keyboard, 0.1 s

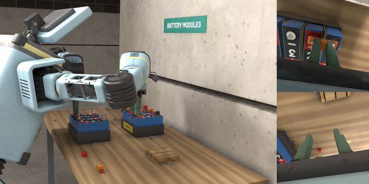R -7 298 1267, 0 100 -1, 42 0 -91, 48. L -300 374 1523, -1 100 1, -40 -1 92, 13. Base. Camera 495, 0 17 98, 100 -3 0

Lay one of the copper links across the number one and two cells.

L> a1 x13
